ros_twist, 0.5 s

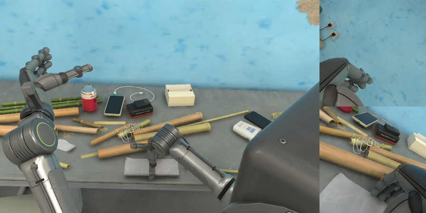R 624 -242 820, 3 8 -100, 72 -69 -3, 85, tips 18 5 148, 25 107 149, 5 108 148, -15 109 145, -33 110 128. L 702 3 1292, 24 -96 15, -97 -24 0, 114, tips 18 13 147, 25 -124 148, 5 -124 149, -15 -125 145, -33 -123 122. Camera 75 338 1641, 55 -61 -57, -71 -70 5

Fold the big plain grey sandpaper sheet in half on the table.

right_twist: {linear: {x: 0.001, y: 0.001, z: -0.004}, angular: {x: 0.00, y: 0.00, z: 0.00}}
right_gripper: {position: 0.086}
right_thumb: {thumb_x: -0.002, thumb_y: -0.012, thumb_z: 0.000}
right_index: {index_x: 0.000, index_y: 0.005, index_z: 0.000}
right_middle: {middle_x: 0.000, middle_y: 0.000, middle_z: 0.000}
right_ring: {ring_x: 0.000, ring_y: 0.000, ring_z: 0.000}
right_little: {little_x: 0.000, little_y: 0.001, little_z: 0.002}
left_twist: {linear: {x: 0.000, y: 0.001, z: 0.000}, angular: {x: 0.00, y: 0.00, z: 0.00}}
left_gripper: {position: 0.114}
left_thumb: {thumb_x: 0.000, thumb_y: 0.000, thumb_z: 0.000}
left_index: {index_x: 0.000, index_y: 0.000, index_z: 0.000}
left_middle: {middle_x: 0.000, middle_y: 0.000, middle_z: 0.000}
left_ring: {ring_x: 0.000, ring_y: 0.000, ring_z: 0.000}
left_little: {little_x: 0.000, little_y: 0.000, little_z: 0.000}
